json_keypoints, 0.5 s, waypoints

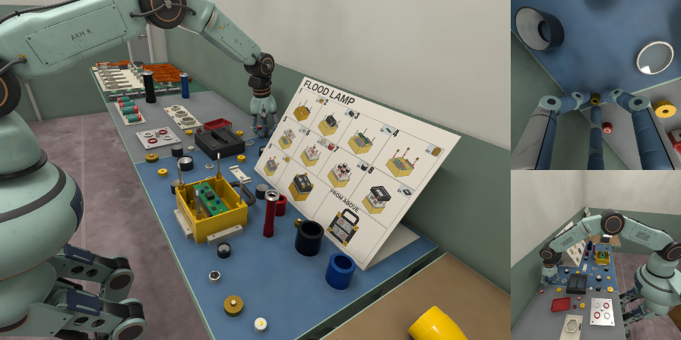R 672 84 19, 19 0 -98, -48 87 -9, 21, tips 0 -19 146, 16 9 146, -16 9 146. Base. Camera 123 -700 459, 46 71 -53, 85 -52 5
{"arm": {"points": [649.6, 83.4, 136.4, 682.0, 66.1, 20.4, 662.3, 101.6, 16.8], "thumb": [0.0, -18.6, 146.5], "index": [15.7, 9.1, 146.2], "middle": [-15.8, 9.3, 146.1]}, "base": [0.0, 0.0, 0.000]}

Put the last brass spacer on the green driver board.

{"arm": {"points": [663.3, 82.6, 135.5, 681.7, 64.7, 16.5, 661.4, 100.8, 15.2], "thumb": [0.0, -18.9, 146.4], "index": [16.5, 9.8, 146.3], "middle": [-16.1, 9.6, 146.2]}, "base": [0.0, 0.1, 0.000]}
